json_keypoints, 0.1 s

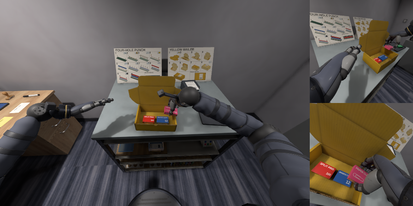R 527 -104 973, 2 18 -98, 99 -14 -1, 43, tips 15 16 124, 21 74 125, 4 74 125, -13 74 122, -28 70 109. L 468 244 996, -17 -70 -70, -92 37 -15, 29, tips 56 -104 74, 27 -143 97, 4 -154 102, -17 -145 97, -40 -123 85. Base. Head -2 44. Camera 133 -2 1410, 72 -2 -70, -3 -100 0
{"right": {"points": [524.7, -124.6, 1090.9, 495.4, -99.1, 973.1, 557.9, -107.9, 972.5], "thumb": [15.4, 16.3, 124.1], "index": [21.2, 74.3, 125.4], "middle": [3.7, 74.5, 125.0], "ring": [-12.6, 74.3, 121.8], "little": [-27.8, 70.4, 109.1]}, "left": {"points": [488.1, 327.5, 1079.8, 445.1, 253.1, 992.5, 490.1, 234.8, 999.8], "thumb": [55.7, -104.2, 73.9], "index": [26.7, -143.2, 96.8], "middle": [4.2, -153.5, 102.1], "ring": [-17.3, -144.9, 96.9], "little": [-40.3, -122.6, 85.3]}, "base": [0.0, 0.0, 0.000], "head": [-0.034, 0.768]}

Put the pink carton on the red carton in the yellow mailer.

{"right": {"points": [528.7, -62.6, 1089.2, 506.7, -40.9, 970.7, 554.9, -47.5, 970.5], "thumb": [15.3, 27.3, 122.8], "index": [21.0, 67.8, 124.3], "middle": [3.7, 70.7, 124.1], "ring": [-12.7, 73.0, 121.6], "little": [-27.9, 70.9, 109.0]}, "left": {"points": [487.8, 327.4, 1080.0, 445.1, 252.9, 992.8, 489.6, 234.7, 1000.1], "thumb": [55.0, -103.8, 74.4], "index": [26.7, -142.8, 96.5], "middle": [3.9, -152.9, 102.2], "ring": [-17.3, -145.1, 96.7], "little": [-40.4, -123.1, 84.7]}, "base": [0.1, 0.0, 0.000]}
